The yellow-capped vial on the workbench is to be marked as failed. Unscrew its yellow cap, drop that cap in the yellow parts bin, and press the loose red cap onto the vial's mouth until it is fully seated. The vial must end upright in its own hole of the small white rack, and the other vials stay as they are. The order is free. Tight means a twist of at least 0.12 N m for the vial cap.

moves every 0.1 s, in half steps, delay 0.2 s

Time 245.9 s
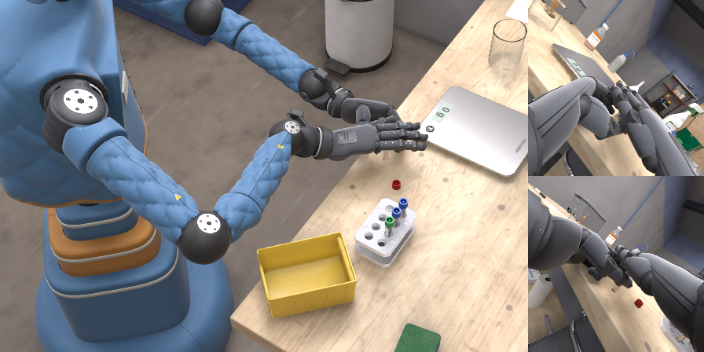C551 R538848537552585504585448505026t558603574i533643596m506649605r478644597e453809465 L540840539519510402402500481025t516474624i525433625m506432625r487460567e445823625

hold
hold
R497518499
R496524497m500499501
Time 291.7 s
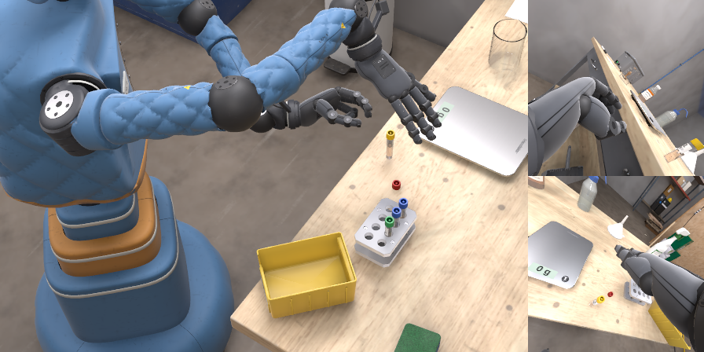C551 R542815539500600500567500426032t567597578i533639601m506651604r478641600e470763500 L529855572581500442442500419025t517474624i525433625m506432625r487459567e438838642

Rt442421526i498484509r505436452
Rt449449507i499490504r501479461
Rt475477498m500494500
Rt489491497i500497501r500500494
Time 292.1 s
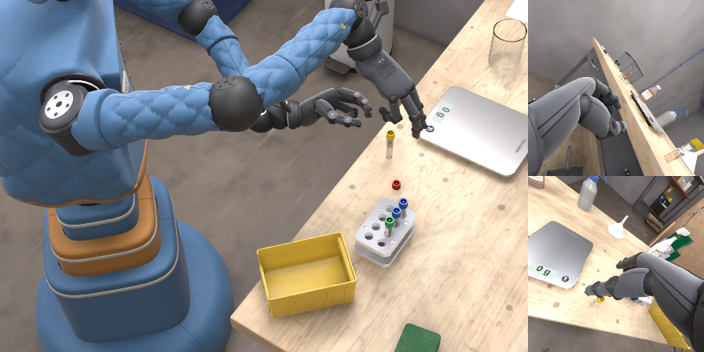C551 R542815539500600500567500426092t536502625i530610622m506612624r487540578e470763500 L529855572581500442442500419025t517474624i525433625m506432625r487459567e438838642

Ri500498501m500498500r500500496
Ri500498501
Ri500500501
Ri500501500
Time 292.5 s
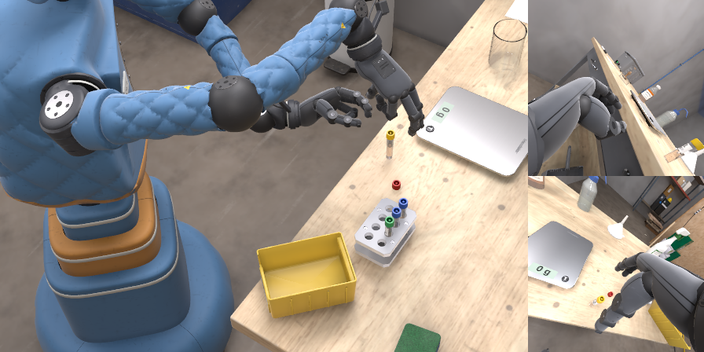C551 R542815539500600500567500426096t518487622i529606623m506608624r487540568e470763500 L529855572581500442442500419025t517474624i525433625m506432625r487459567e438838642

hold
R496498502t499506502i500498501m500497500 Lt500497500i500503500m500503500
R496504502t499512502i499492501m500491500 Lt500495500i500505500m500505500
R498512501t500514501i499489501m500488500e504506507 Li499505500m500505500
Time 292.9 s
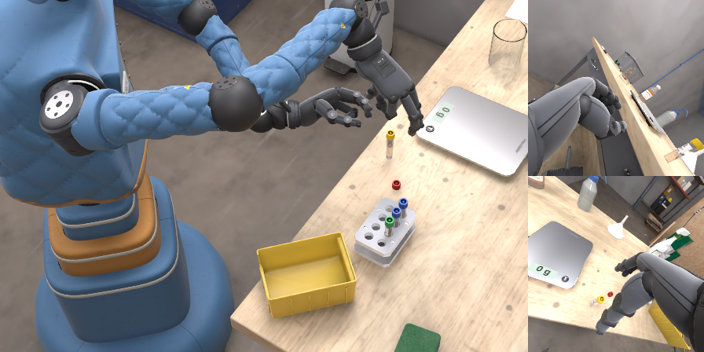C551 R542815539500600500567500426096t517489622i529605624m506607624r487540567e470763500 L529855572581500442442500419024t517473624i525433625m506433625r487459567e438838642

R497516499t500511500i499488500m500488500e504504507 Lt500496500i499505500m500505500
R498516501t500509499i499489500m500488500 Lt500496500i499506500m500505500
R498516501t500511500i499488500m500488500 Lt500496500i499506500m500505500
R498518501t500514500i499488500m500488500 Lt500496500i499506500m500505500
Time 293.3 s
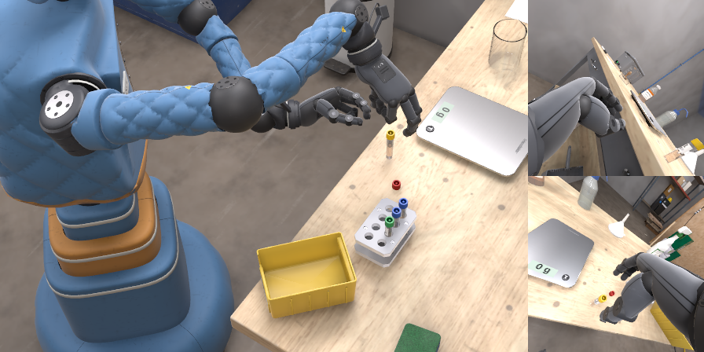C551 R542818539500600500567500426069t517505624i528590625m506591624r487540567e470764500 L529855572581500442442500419011t517468624i525440625m506440625r487459567e438838642

R498518501t500513500i499489500m500488500 Lt500496500i499506500m500505500
R498518501t500510500i499488500m500488500 Lt500496500m500505500
R498516501t500501500i500498500m500499500 Lt500495500i500503499m500504500
R496514502t501511498i499493499m500494499r500501498 Lt500495500
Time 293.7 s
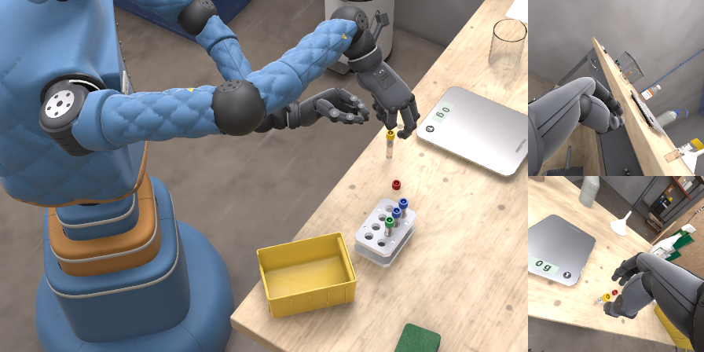C551 R542823539500600500567500426042t517519624i526577625m506577625r487540567e471766500 L529855572581500442442500419001t517463624i524446625m506445625r487459567e438838641

R496512502t500502500i500497500m500496500r500501500 Lt500497499i500503499m500502499
R498510501t500505499i500495499m500496499 Lt501487495i499508497m500507496r500500498
R498508501t501515496i499490498m500492498r500500498 Lt502484494i499510497m500508496r500500497
R496506502t500498500i500501500m500499500r500499500 Lt501493498i500505499m500503499r500500497
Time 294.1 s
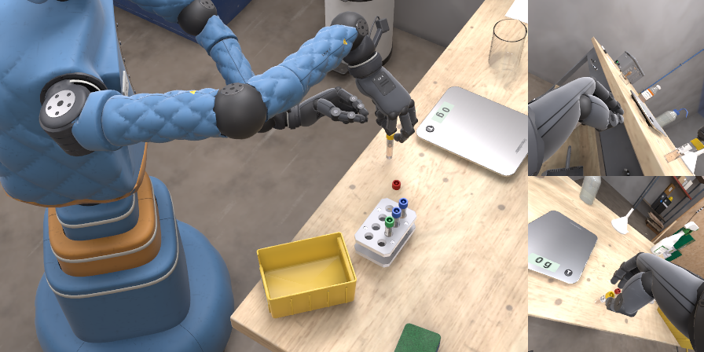C551 R542827539500600500567500426029t517525623i526570624m506571624r487541566e471768500 L529855572581500442442500419000t517459623i524448625m506450624r487459566e438838641

R496506502m500501501 Lt501499499i500502499m500500501r500500497
R496506500t499491502r500500502 Lr500500497
R496506500 Lt501497499
R496506502 Lm500500499r500499498
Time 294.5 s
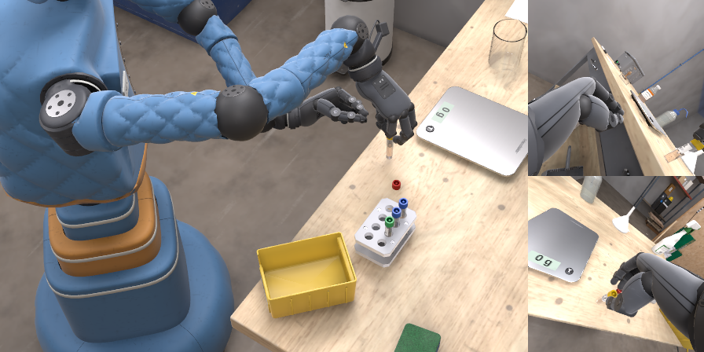C551 R542829539500600500567500426029t517525623i526570624m506569624r487540566e472769500 L529855572581500442442500419000t517460623i524449625m506451624r487459562e438838641

R498508501 Lr500499499
R498506501
R496502502 Lr500500501
R496498502 Lt500497499
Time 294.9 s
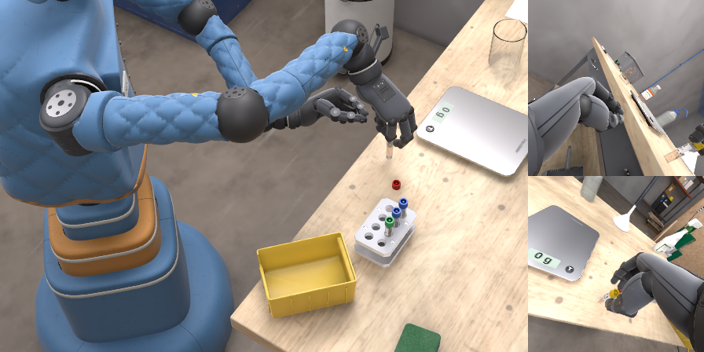C551 R542831539500600500567500426030t517524623i526570624m506570624r487540567e472770500 L529855572581500442442500419000t517459623i524448625m506450624r487459560e438838641

hold
hold
hold
Lm500501500
R498494501
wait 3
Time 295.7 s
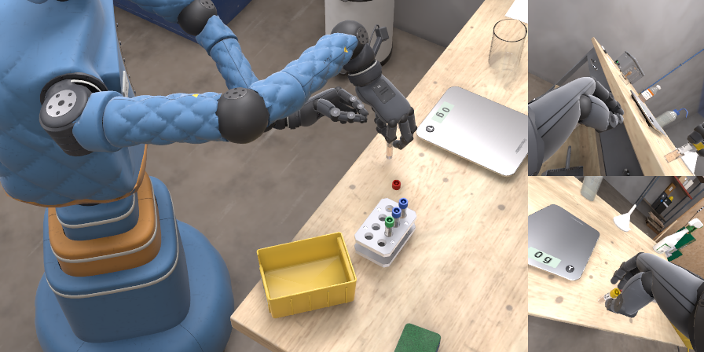C551 R542831539500600500567500426030t517524623i526570624m506570624r487540567e472770500 L529855572581500442442500419000t517459623i524448625m506450624r487459561e438838641

R496498502t500505500i500496500m500496500
hold
R496498502t500505500i500496500m500496500
R496498502t500504500i500496500m500496500
Ri500496500m500496500
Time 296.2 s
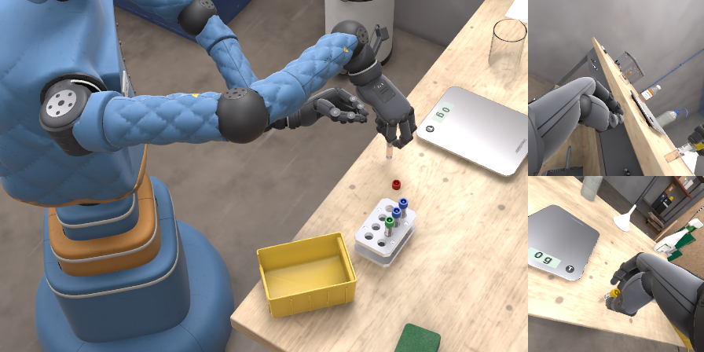C551 R542831539500600500567500426023t517528623i525567624m506566624r487540567e472770500 L529855572581500442442500419000t517459623i524448625m506450624r487459561e438838641

Rt500503500i500496500m500496500
Rt500503500i500496500m500496500
Rt500504500i500496500m500496500
Rt500499500i500496500m500501500
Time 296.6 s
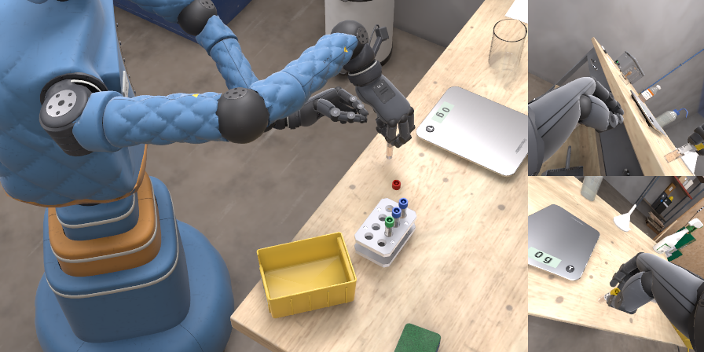C551 R542831539500600500567500426015t517531623i525563624m506562624r487540567e472770500 L529855572581500442442500419000t517459623i524448625m506450624r487459561e438838641

Ri500495500m500501500
Ri500495500
Ri500495500
Rt500506499i500499499m500498499r500500499
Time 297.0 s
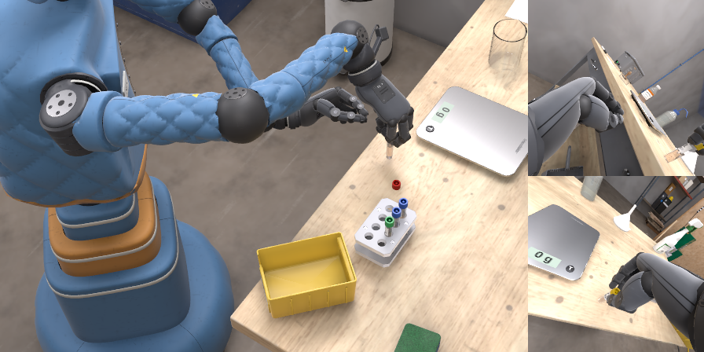C551 R542831539500600500567500426012t517531624i524557625m506561625r487540567e472770500 L529855572581500442442500419000t517459623i524448625m506450624r487459561e438838641

Rt501511497i500498498m500496498r500500497
Rt501509498
Rt501508498i500496499m500495499r500500497
R496494502t501509498i500495499m500494498r500500497
